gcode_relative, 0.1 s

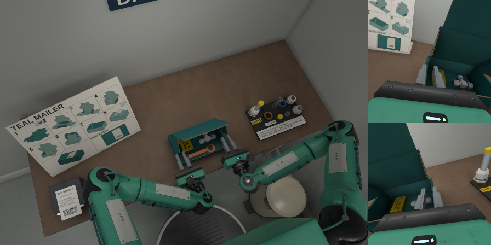R 474 -195 103, 97 -1 -24, -3 -100 -6, 18. L 473 11 102, 97 2 -25, 3 -100 4, 18. Base. Camera 270 161 1163, 30 -19 -94, -36 -93 8

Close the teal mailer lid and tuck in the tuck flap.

T1 G91 G1 X-9.1 Y-12.8 Z8.0 A-0.4 B0.4 C0.5 S17.7
T2 G91 G1 X-9.5 Y11.7 Z8.0 A0.0 B0.2 C-0.2 S17.7
